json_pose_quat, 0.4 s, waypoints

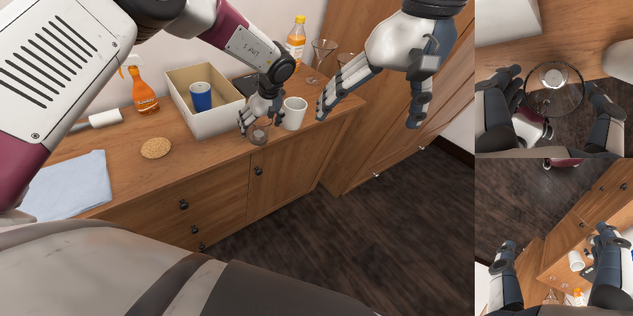R 509 -112 294, 0 0 -100, 0 100 0, 126, tips 0 -75 145, 23 74 147, 0 74 147, -23 74 147. L 686 94 67, 18 10 -98, 50 -87 0, 102, tips 0 61 145, 23 -59 147, 0 -59 147, -23 -59 147. Camera 171 22 513, 62 18 -77, 28 -96 0
{"right": {"position": [0.509, -0.112, 0.294], "rotation": [0.000, 0.000, -1.000, 0.000], "gripper": 0.126, "thumb": [0.000, -0.075, 0.145], "index": [0.023, 0.074, 0.147], "middle": [0.000, 0.074, 0.147], "ring": [-0.023, 0.074, 0.147]}, "left": {"position": [0.686, 0.094, 0.067], "rotation": [0.027, -0.960, -0.258, -0.102], "gripper": 0.102, "thumb": [0.000, 0.061, 0.145], "index": [0.023, -0.059, 0.147], "middle": [0.000, -0.059, 0.147], "ring": [-0.023, -0.059, 0.147]}}

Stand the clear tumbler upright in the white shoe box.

{"left": {"position": [0.685, 0.095, 0.067], "gripper": 0.086, "thumb": [0.000, 0.050, 0.145], "index": [0.023, -0.049, 0.147], "middle": [0.000, -0.049, 0.147], "ring": [-0.023, -0.049, 0.147]}}
